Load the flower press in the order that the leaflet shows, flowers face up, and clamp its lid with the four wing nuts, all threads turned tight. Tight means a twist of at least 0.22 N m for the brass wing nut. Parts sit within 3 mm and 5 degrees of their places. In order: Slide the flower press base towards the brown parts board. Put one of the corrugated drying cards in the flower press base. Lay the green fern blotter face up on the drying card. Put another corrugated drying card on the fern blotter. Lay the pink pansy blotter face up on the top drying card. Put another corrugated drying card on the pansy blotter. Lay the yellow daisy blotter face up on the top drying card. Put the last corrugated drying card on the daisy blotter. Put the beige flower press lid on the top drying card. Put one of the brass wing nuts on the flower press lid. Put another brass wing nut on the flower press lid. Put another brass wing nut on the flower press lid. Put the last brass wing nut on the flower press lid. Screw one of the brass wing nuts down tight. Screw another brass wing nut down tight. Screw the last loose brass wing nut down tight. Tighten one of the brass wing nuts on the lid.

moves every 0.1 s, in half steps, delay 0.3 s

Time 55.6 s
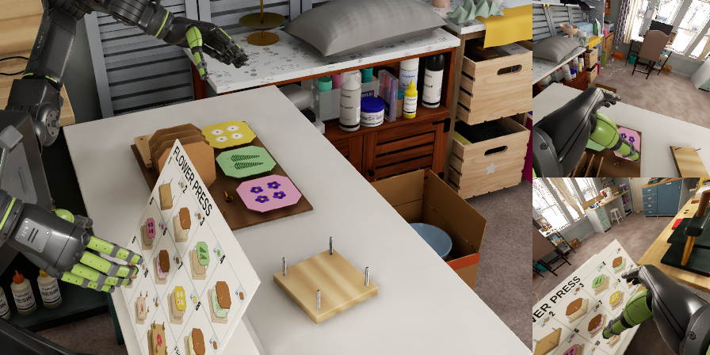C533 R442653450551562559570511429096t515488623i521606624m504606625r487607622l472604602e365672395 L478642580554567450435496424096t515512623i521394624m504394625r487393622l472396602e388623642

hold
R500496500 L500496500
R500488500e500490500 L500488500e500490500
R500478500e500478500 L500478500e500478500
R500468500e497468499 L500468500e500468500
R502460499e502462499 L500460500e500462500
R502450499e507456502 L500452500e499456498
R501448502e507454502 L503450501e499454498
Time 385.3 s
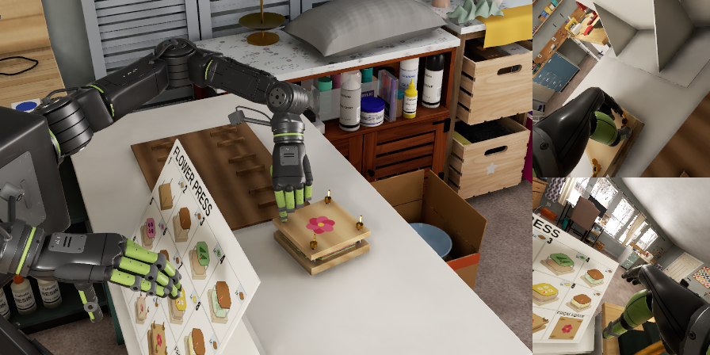C533 R456651419543590503590457505096t515488623i521606624m504607625r487607622l472605602e352620370 L506699531500600500527500596010t515472624i515435625m507456574r490460566l478461560e455648600

L496474499500470500500t499499500
L498478501500470500500
L500486500i500499500
hold
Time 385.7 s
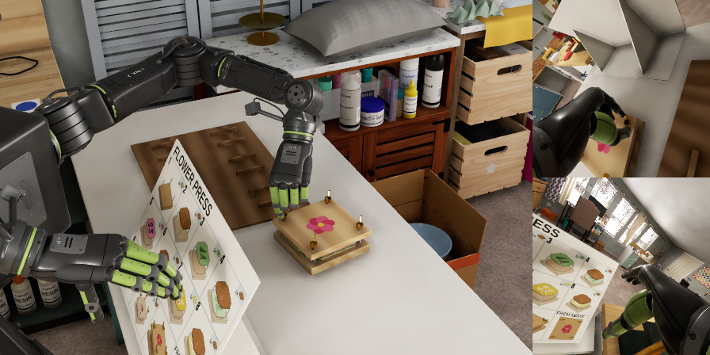C533 R456651419543590503590457505096t515488623i521606624m504607625r487607622l472605602e352621370 L506696531500600500527500596009t515471624i515437625m507456574r490460566l478461560e456646598

L499498498
hold
L497498499
hold
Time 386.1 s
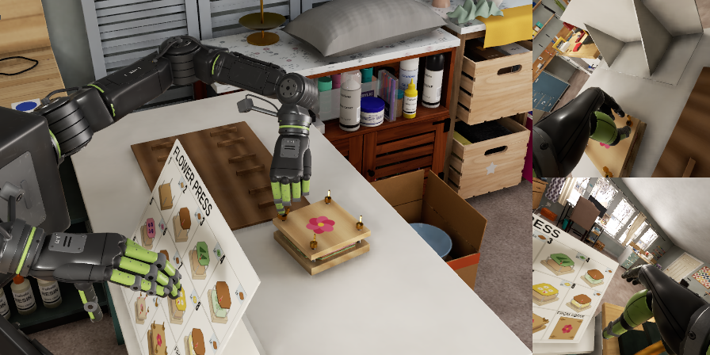C533 R456651419543590503590457505096t515488623i521606624m504607625r487607622l472605602e352621370 L506695531500600500520500598009t515471625i515436625m507456574r490460566l478461560e455646600

hold
L497498499500488500500
L497498499500474500500
L497498499499454498500
L497498499499434498500
L497496499500420500500
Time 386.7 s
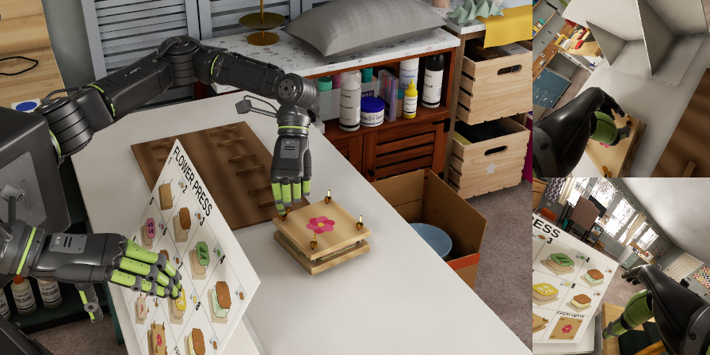C533 R456651419543590503590457505096t515488623i521606624m504607625r487607622l472605602e352621370 L506695531499600500511500599009t515471625i515436625m507456574r490460566l478461560e453647601

L497494499500414500500
L497496497500412500500
L497498497500412500500
L499498496500412500500
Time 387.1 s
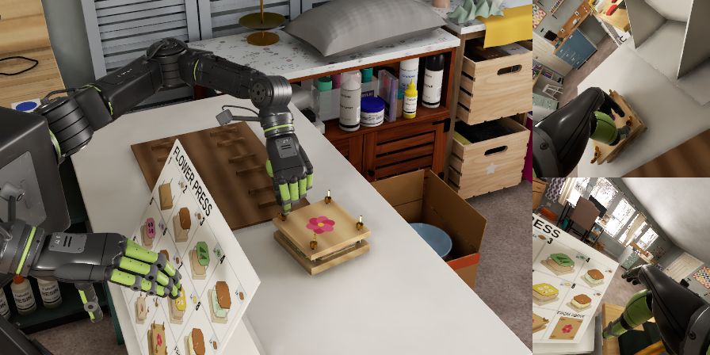C533 R456651419543590503590457505096t515488623i521606624m504607625r487607622l472605602e352621370 L506695531500600500456500590009t515471625i515436625m507456574r490460566l478461560e445651608

L499496498500412500500
L499498498500412500500
L499498498500410500500e545468464
L501498497502408499500
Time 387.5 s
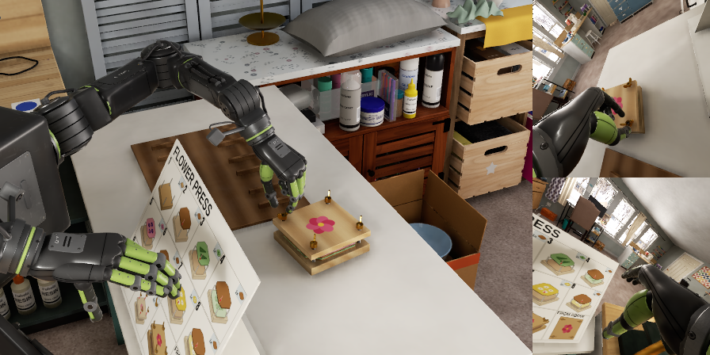C533 R456651419543590503590457505096t515488623i521606624m504607625r487607622l472605602e352621370 L506695531500600500411500545009t515471625i515436625m507456574r490460566l478461560e444652608

L502496499502406499500
L500498500503408501500e565452430
L500498500503408501500
L500496500503406501500
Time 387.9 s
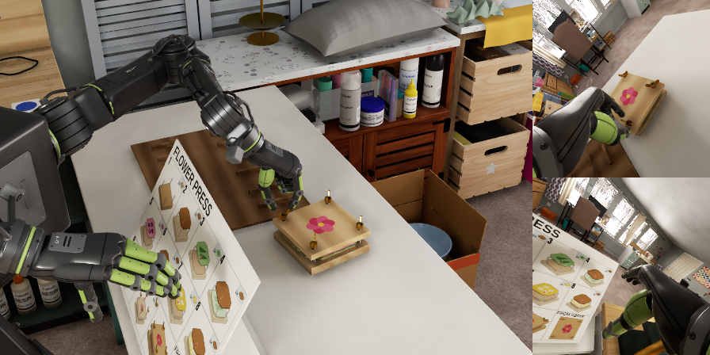C533 R456651419543590503590457505096t515488623i521606624m504607625r487607622l472605602e352621370 L506695530501600499404501471009t515471625i515436625m507456574r490460566l478461560e455645599

L498498501501406502500
L498498501501414502500e538476432
L498500501503422501500e528472440
L498496501502442499500
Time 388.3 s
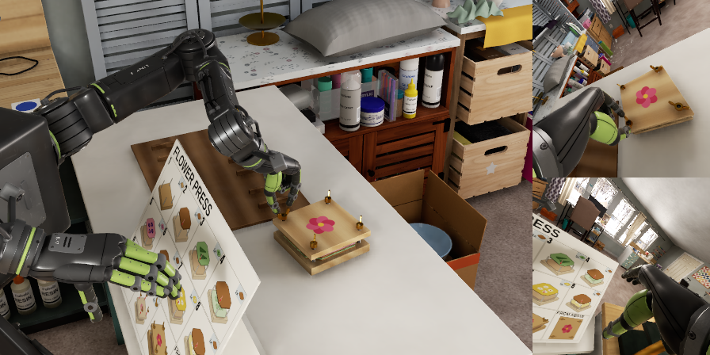C533 R456651419543590503590457505096t515488623i521606624m504607625r487607622l472605602e352621370 L506694530501600499437500422009t515471625i515436625m507456574r490460566l478461560e467638584

L498498501500464500500
L498498501500482500500
L498498501
hold
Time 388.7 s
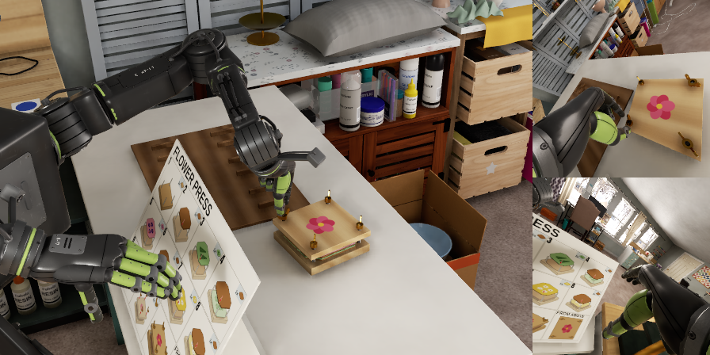C533 R456651419543590503590457505096t515488623i521606624m504607625r487607622l472605602e352621370 L506695530501600500476500403009t515471625i515436625m507456574r490460566l478461560e471634575

hold
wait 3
L497514505498500501500
L498528507498506501500
L499522504500544500500e488504527
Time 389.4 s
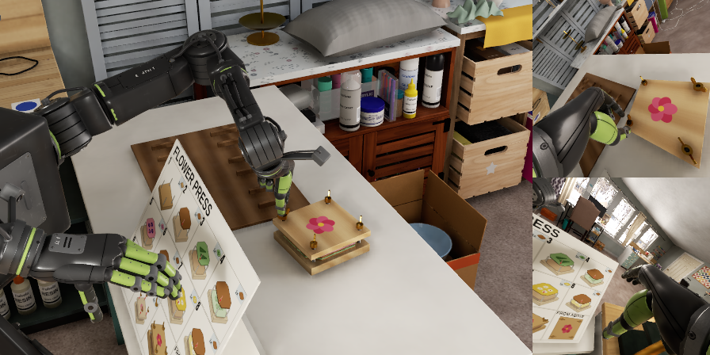C533 R456651419543590503590457505096t515488623i521606624m504607625r487607622l472605602e352621370 L506695530501600500479501402009t515471625i515436625m507456574r490460566l478461560e472635574

L498508501500586500500e472500549
L497500499498604501500
L497500499498606501500
L497500499500608500500
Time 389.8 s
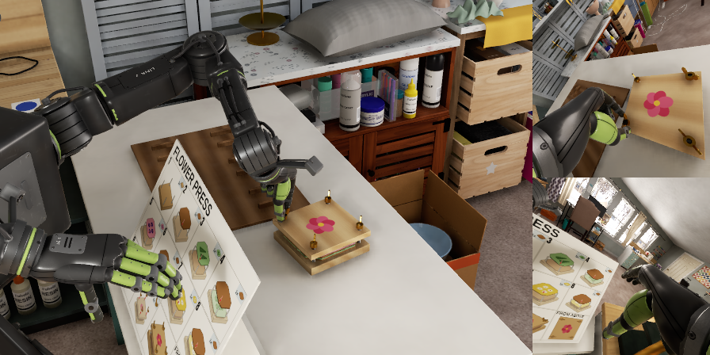C533 R456651419543590503590457505096t515488623i521606624m504607625r487607622l472605602e352621370 L506699531500600500441500419010t515471625i515435625m507456574r490460566l478461560e469636580

L497500499499608498500t499501499
L497498497497606499500
L497498497497604499500t499501500
L497498499497596499500
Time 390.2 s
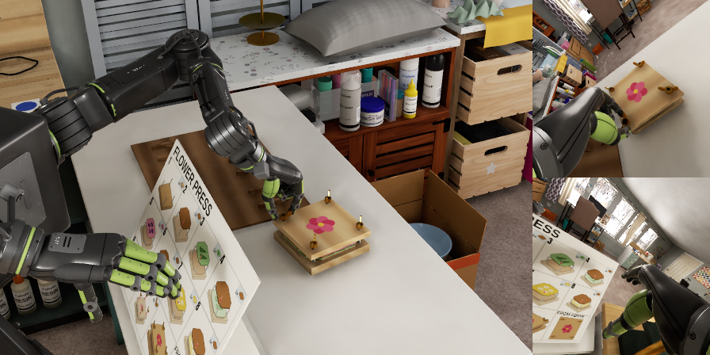C533 R456651419543590503590457505096t515488623i521606624m504607625r487607622l472605602e352621370 L506699531500600500401500485010t515471624i515435625m507456574r490460566l478461560e456644598

L497498499499590498500t501495499i501505499m500500499l501500499
L499500498499586498500t501490498i501510498m500500497r500500497l501500497
L499500498499584498500t500500501i500501500m500500501r500500501l500501500
L498498501499582498500t500504501i500498500r500500501l500500501
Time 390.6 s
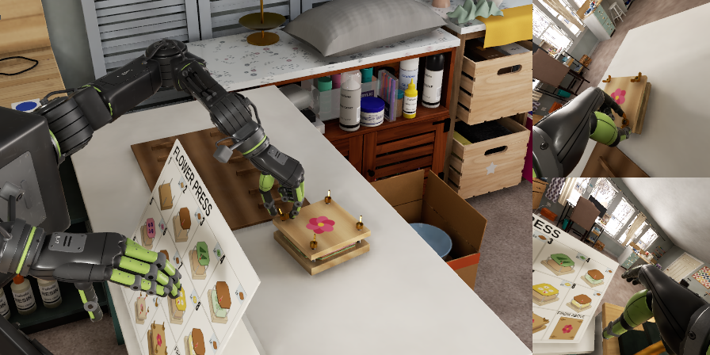C533 R456651419543590503590457505096t515488623i521606624m504607625r487607622l472605602e352621370 L506699531500600500411500546010t515471624i515435625m507456574r490460566l479461559e444652608

L499498503500582500500t499506501
L498498501500584500500i500498500
L497498499500590500500t499502500
L497498499500598500500
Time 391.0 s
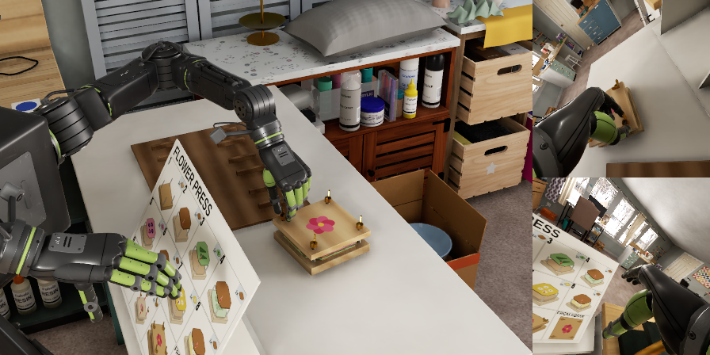C533 R456651419543590503590457505096t515488623i521606624m504607625r487607622l472605602e352621370 L506699531500600500454500589010t516471624i515435625m507456575r490460566l479461559e445652608

L497498499500606500500
L497498499500608500500i500501500e571476429
L497496499500574500500t499499500i500501501
L497488499499492498500
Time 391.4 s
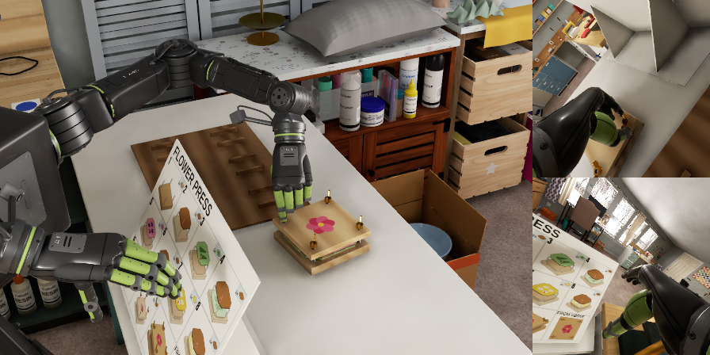C533 R456651419543590503590457505096t515488623i521606624m504607625r487607622l472605602e352621370 L506699531500600500533500594012t515473624i515434625m507456575r490460566l479461559e456648599

L498482501501422497500t499498500i500502500
L496474501500394500500
L497476499498394501500i500501499
L499486496497402499500
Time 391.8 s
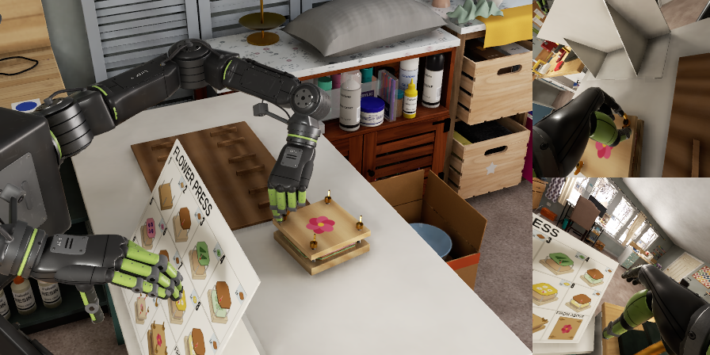C533 R456651419543590503590457505096t515488623i521606624m504607625r487607622l472605602e352621370 L506698531500600501528499596011t515472625i515435626m507456575r490460566l479461559e456647598

L499494496500408500500i500499500
L499496496500412500500
L499496496500414500500
L499498498498414501500
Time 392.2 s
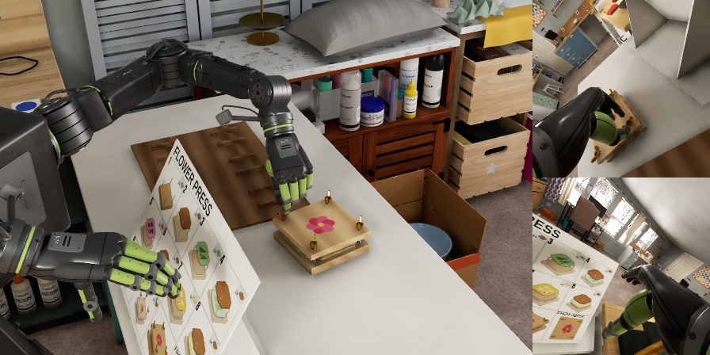C533 R456651419543590503590457505096t515488623i521606624m504607625r487607622l472605602e352621370 L506695531500600500455500589010t515471625i515436625m507456575r490460566l479461559e445652608

L499498498500410500500
L499498498500406500500e532478476
L499498498500402500500
L500498500503398501500e564458447
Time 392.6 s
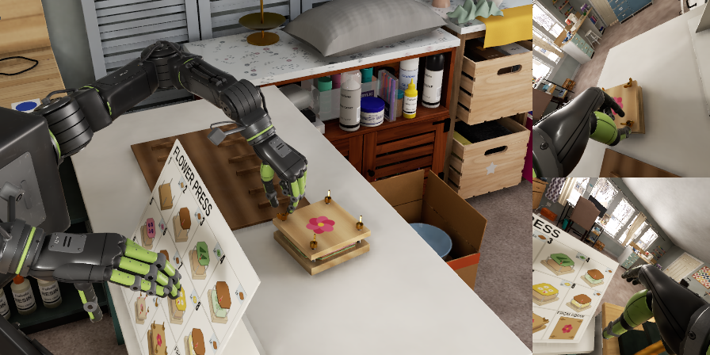C533 R456651419543590503590457505096t515488623i521606624m504607625r487607622l472605602e352621370 L506695531500600500410500544010t515471625i515435625m507456575r490460566l479461559e445652608

L500498500503392501500
L503496501503388501500e575448416
L501498502503386501500
L499496503503386501500e558462411
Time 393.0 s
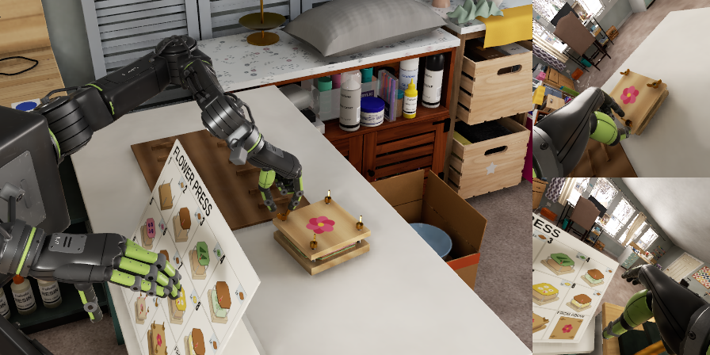C533 R456651419543590503590457505096t515488623i521606624m504607625r487607622l472605602e352621370 L506695531500600498408500461010t515471625i515435625m507456575r490460566l479461559e457644598

L496498501503416503500
L498496501503460501500
hold
hold
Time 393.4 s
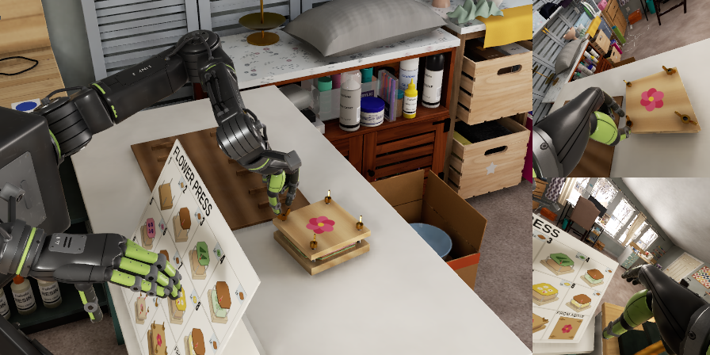C533 R456651419543590503590457505096t515488623i521606624m504607625r487607622l472605602e352620370 L506695531501600499450499413010t515471625i515435625m507456575r490460566l479461559e469637581

hold
hold
hold
hold
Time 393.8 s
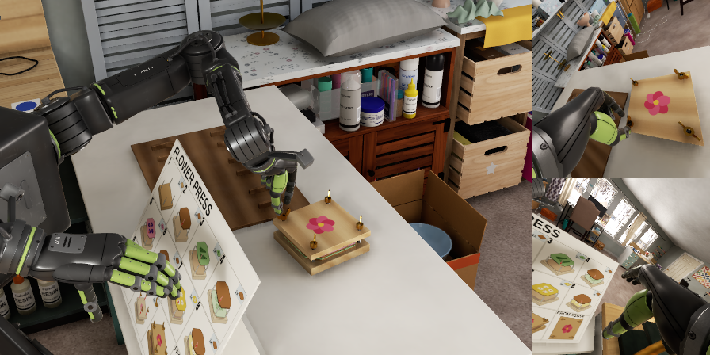C533 R456651419543590503590457505096t515488623i521606624m504607625r487607622l472605602e352621370 L506695531500600499454500411010t515471625i515435625m507456575r490460566l479461559e469637580

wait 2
L498498501500498500500
L498500501501486502500e504490488
L498504501503476501500e507482478
L497514499502482499500
L498524501500500500500
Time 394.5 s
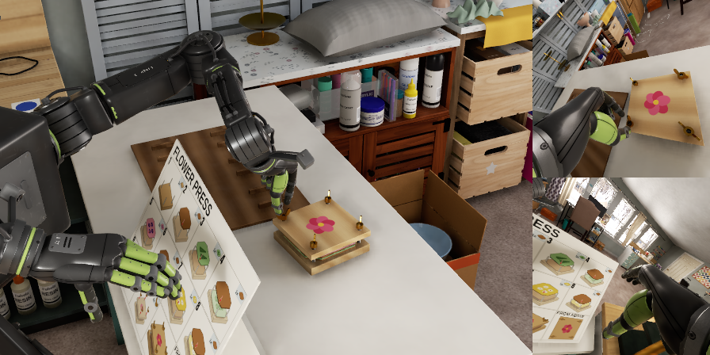C533 R456651419543590503590457505096t515488623i521606624m504607625r487607622l472605602e352621370 L506695531500600500456500410010t515471625i515435625m507456575r490460566l479461559e470636579

L498520501500542500500
L498508501498584501500
L496500501498604501500
L496498499498606501500
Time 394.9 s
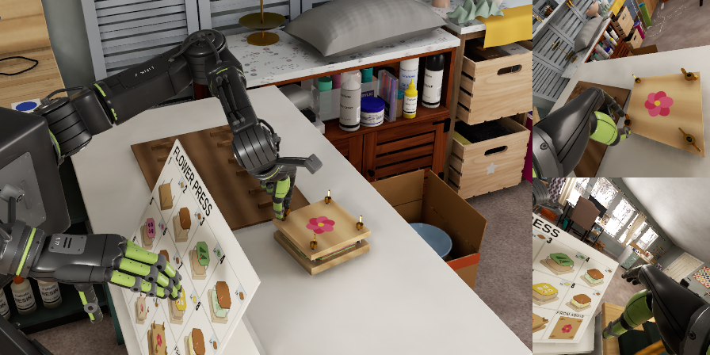C533 R456651419543590503590457505096t515488623i521606624m504607625r487607622l472605602e352621370 L506699531499600501461500408010t515471625i515435625m507456575r490460566l479461559e470636579

L497500499497606499500
L499498498497606499500i500501500
L497498499497604499500
L497498499497600499500
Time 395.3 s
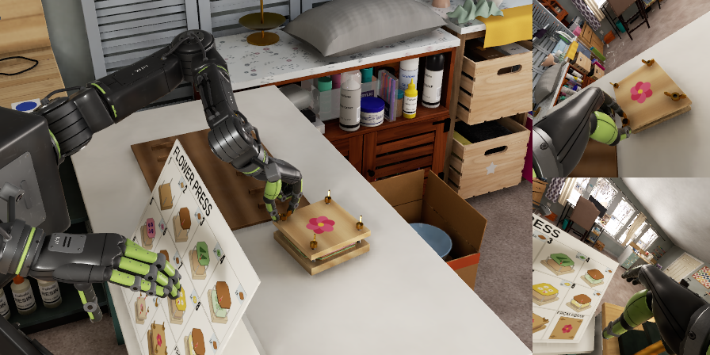C533 R456651419543590503590457505096t515488623i521606624m504607625r487607622l472605602e352621370 L506699531499600500409499459011t516471625i515434626m507456575r490460566l479461559e458643596

L499498498497594499500
L499498498497588499500i500502499
L499498498497586499500i500503499
L499498498499584498500
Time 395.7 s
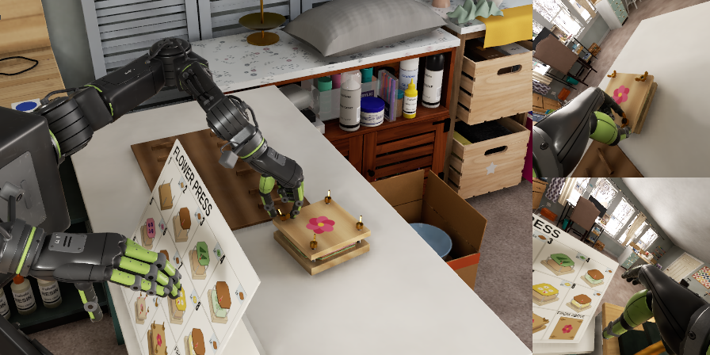C533 R456651419543590503590457505096t515488623i521606624m504607625r487607622l472605602e352621370 L506700531499600501406499533011t515471625i515434626m507456575r490460566l479461559e445651607

L497498499499584498500
L498498501500586500500
L498498501500588500500i500501500e538478470
L497498499500594500500
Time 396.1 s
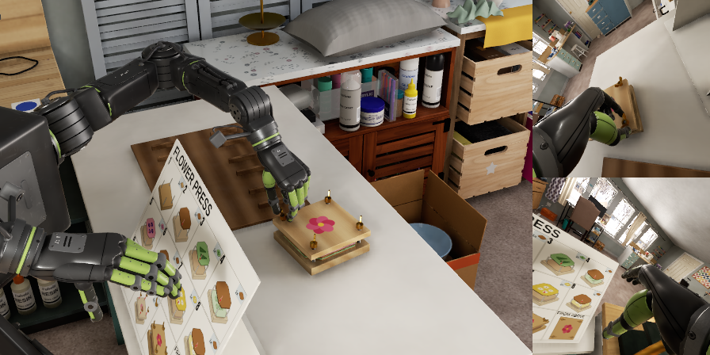C533 R456651419543590503590457505096t515488623i521606624m504607625r487607622l472605602e352621370 L506700531500600500450499587010t515471625i515436625m507456575r490460566l479461559e445652608

L498498501500600500500
L500498500500604500500e565470436
L497498499500608500500
L497492499500568500500
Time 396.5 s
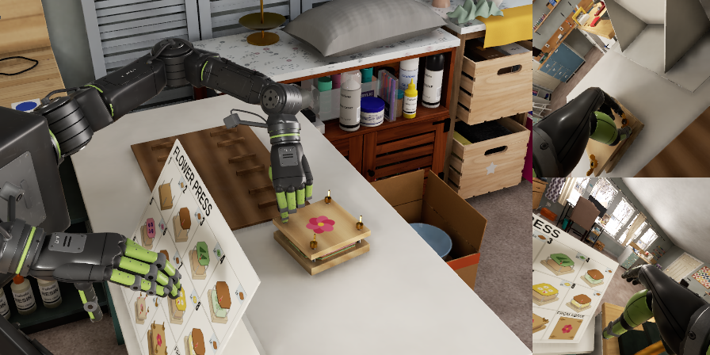C533 R456651419543590503590457505096t515488623i521606624m504607625r487607622l472605602e352620370 L506700531500600501508499600010t515471625i515436625m507456575r490460566l479461559e455647600

L497488499500482500500t499499499
L497480499501414497500i500499500
L496474501500390500500i500499500
L497478499498392501500
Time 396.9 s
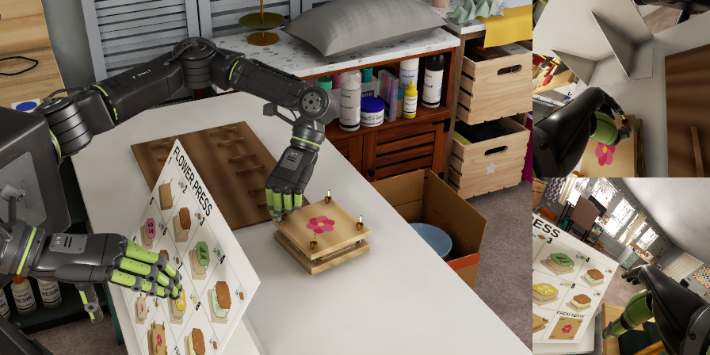C533 R457651419543590503590457505096t515488623i521606624m504607625r487607622l472605602e352621370 L506699531499600500553500585010t516472625i515436625m507456575r490460566l479461559e462645593

L501488496499402498500
L501494496499410498500t500501501
L499496496500412500500
L497498497500414500500
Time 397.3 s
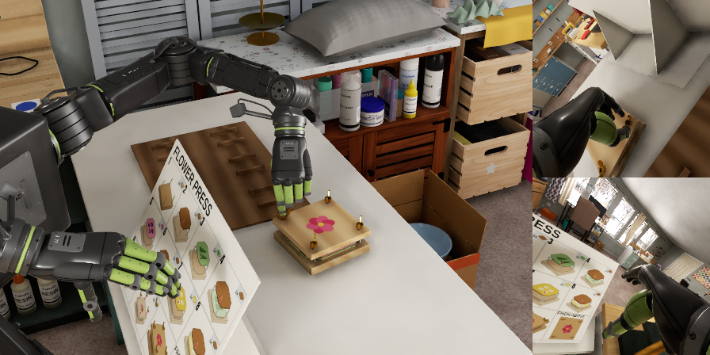C533 R456651419543590503590457505096t515488623i521606624m504607625r487607622l472605602e352621370 L506695531499600501486499599009t515471624i515435625m507456575r490460566l479461559e448650605

L497498499500414500500
L497498499500412500500
L499498498500410500500
L500498500502406499500e538470470
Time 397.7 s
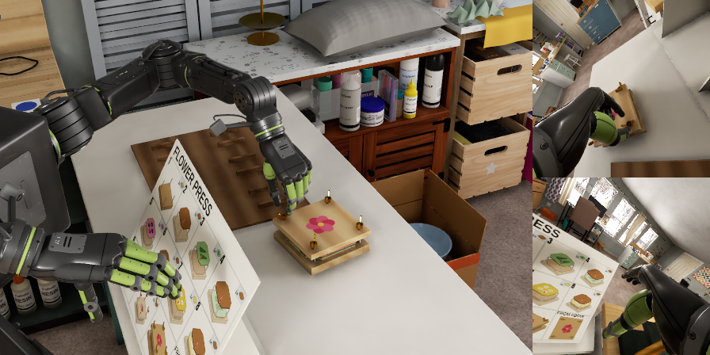C533 R456651419543590503590457505096t515488623i521606624m504607625r487607622l472605602e352621370 L506695531500600501429499570010t515472625i515435625m507456575r490460566l479461559e444652608

L500498500502400499500
L503496501502394499500
L500498500503390501500
L500498500503388501500e573452410
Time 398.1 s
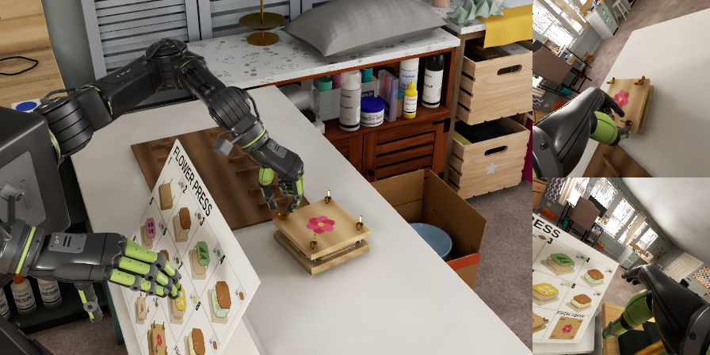C533 R456651419543590503590457505096t515488623i521606624m504607625r487607622l472605602e352620370 L506695531500600500400500510010t515472625i515435625m507456575r490460566l479461559e451647603

L501498502503386501500
L499496503504416501500
L496498501503460501500
hold
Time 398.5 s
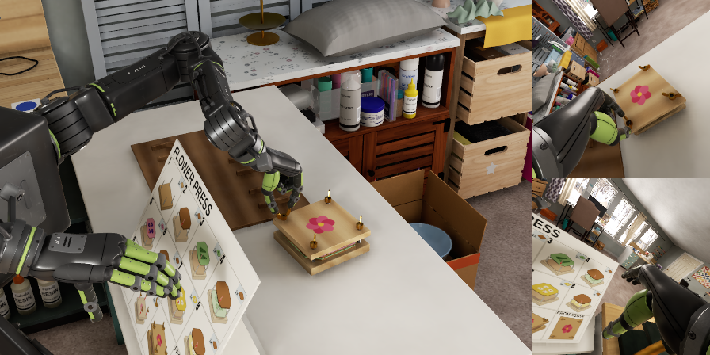C533 R456651419543590503590457505096t515488623i521606624m504607625r487607622l472605602e352621370 L507695531500600499432500427010t515472625i515435625m507456575r490460566l479461559e466638586

hold
hold
hold
hold
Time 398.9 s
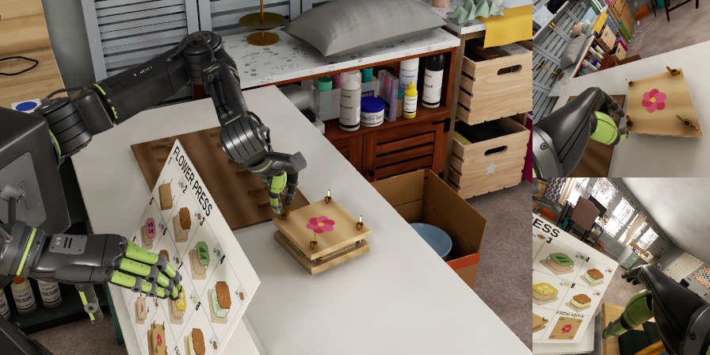C533 R456651419543590503590457505096t515488623i521606624m504607625r487607622l472605602e352621370 L506695531500600500445500416010t515472625i515435625m507456575r490460566l479461559e468638582

hold
hold
hold
L500498500500482500500
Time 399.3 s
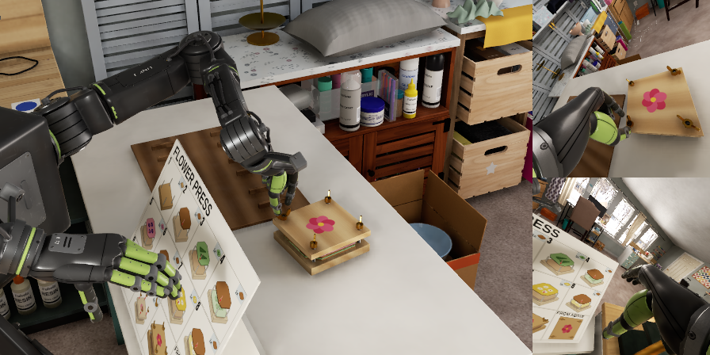C533 R456651419543590503590457505096t515488623i521606624m504607625r487607622l472605602e352621370 L506695531500600500445500416010t515472625i515435625m507456575r490460566l479461559e468638582

L499502498500466500500e514490472
L499514498500474500500
L498522501502498499500
L496518501500546500500
L498506501498592501500
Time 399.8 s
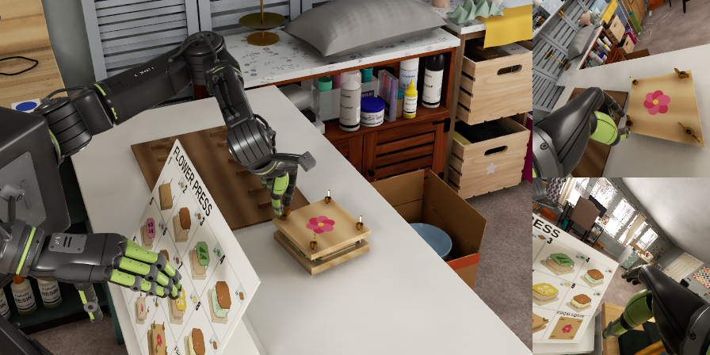C533 R456651419543590503590457505096t515488623i521606624m504607625r487607622l472605602e352621370 L507697531500600500459500409010t515472625i515435625m507456575r490460566l479461559e470637578

L498500501498614501500
L497500499497618499500
L497500497497614499500t500499499i500501500
L497500497497610499500
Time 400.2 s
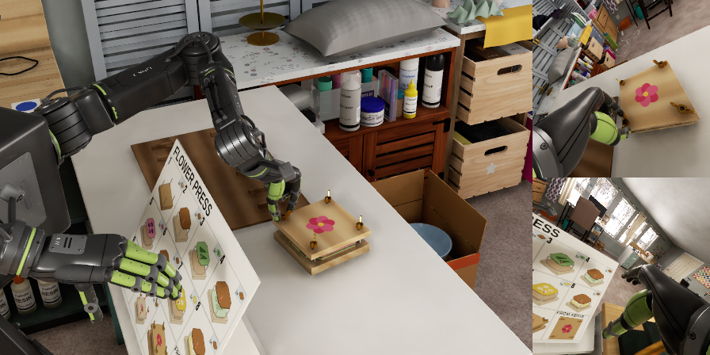C533 R456651419543590503590457505096t515488623i521606624m504607625r487607622l472605602e352621370 L507699531499600500417499444011t515472625i515435625m507456575r490460566l479461559e463641590

L499498496497602499500
L499498498499592498500
L499498498499588498500
L497498499498586501500i500502500
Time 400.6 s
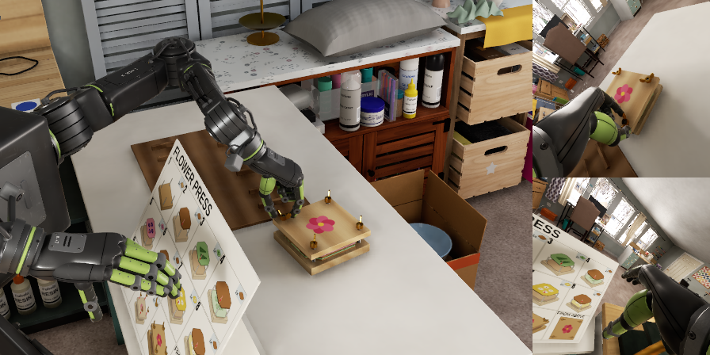C533 R456651419543590503590457505096t515488623i521606624m504607625r487607622l472605602e352621370 L506699531499600500404499529010t515471624i515435626m507456575r490460566l479461559e448650605

L497498499498584501500
L500498500499584498500
L500500500499586498500
L498498501500586500500e533480474
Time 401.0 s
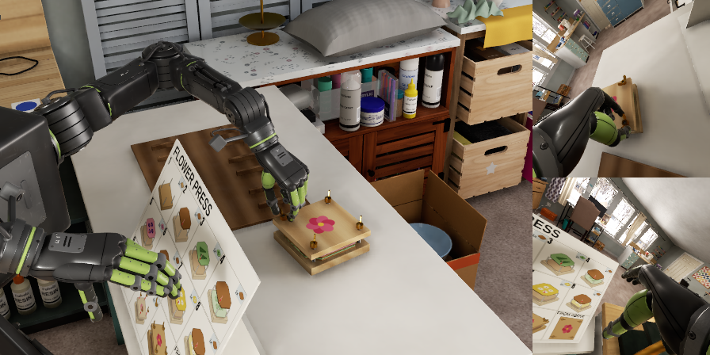C533 R456651419543590503590457505096t515488623i521606624m504607625r487607622l472605602e352621370 L506699531499600500440499580010t516471624i515435626m507456575r490460566l479461559e444653608

L498498501500594500500t498500501i500501499
L498498501500604500500
L498500501500612500500
L498498501502616499500t498500500e574480420
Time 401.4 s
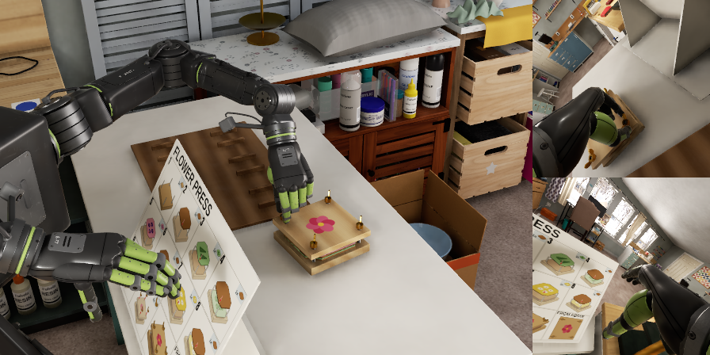C533 R456651419543590503590457505096t515488623i521606624m504607625r487607622l472605602e352620370 L506699531500600500494500600010t516471624i515435626m507456575r490460566l479461559e451649603

L497494499500568500500
L497486499500478500500
L498480501502412499500
L496476501500390500500i500499500
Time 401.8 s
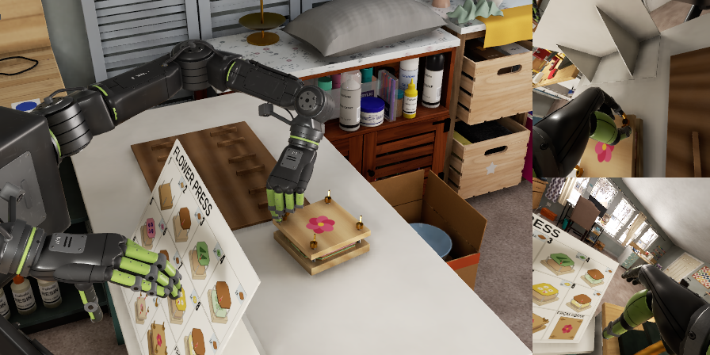C533 R456651419543590503590457505096t515488623i521606624m504607625r487607622l472605602e352621370 L506699530500600500558500582010t516472625i515436625m507456575r490460566l479461559e463646591

L497480499500392500500
L499488496500400500500t501500500
L498494494500406500500
L497496497497410499500
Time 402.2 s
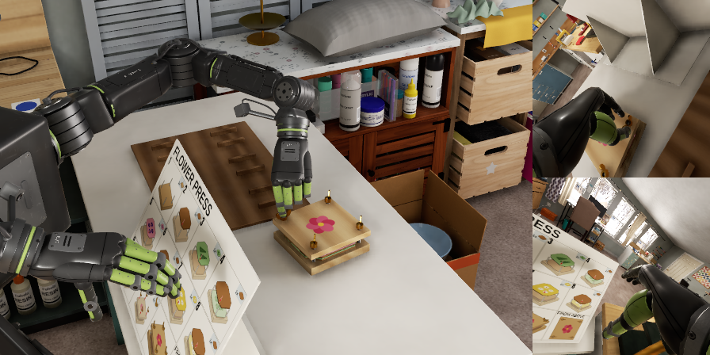C533 R456651419543590503590457505096t515488623i521606624m504607625r487607622l472605602e352621370 L506696531500600501493499600010t514471625i515436625m507456575r490460566l479461559e451649603

L497496499499414498500
L497498499500414500500
L499498498500412500500
L499498498500410500500e526480478
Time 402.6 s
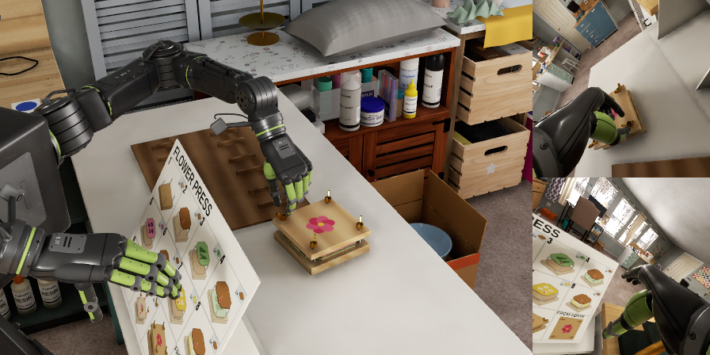C533 R456651419543590503590457505096t515488623i521606624m504607625r487607622l472605602e352621370 L506695531500600500432500574010t515471625i515436625m507456575r490460566l479461559e444652608

L499498498501404502500
L502498499503400501500e561458450
L500500500503394501500
L501496502504390499500e574452420
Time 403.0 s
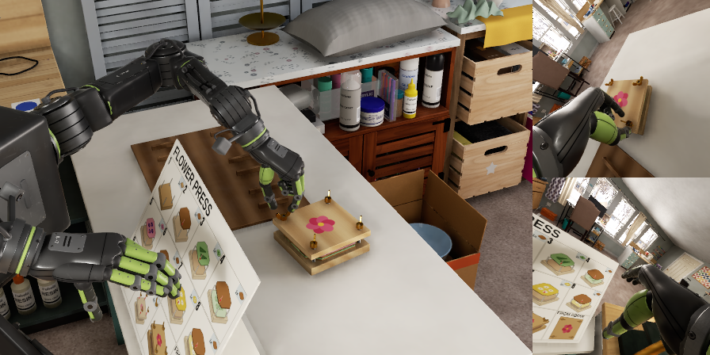C533 R456651419543590503590457505096t515488623i521606624m504607625r487607622l472605602e352620370 L506695531499600499401500515010t515471625i515436625m507456575r490460566l479461559e449649605

L499498503503388501500e570452409
L501498502503388501500
L499498503504422501500
hold
